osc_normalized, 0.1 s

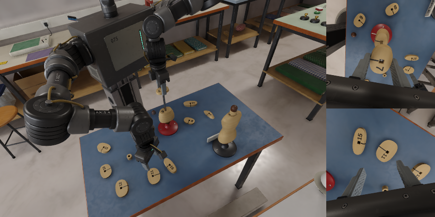R 480 -239 122, 0 0 -100, 34 -94 0, 67. L 331 -1 293, -1 0 -100, 94 -35 -1, 43. Base. Camera 834 -407 809, -56 44 -71, 70 71 -11

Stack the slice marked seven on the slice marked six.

[0.000, 0.000, 0.000, 0.000, 0.000, 0.000, -0.22, 0.000, -0.002, -0.038, 0.000, 0.000, 0.000, 0.29, 0.000, 0.000, 0.000]
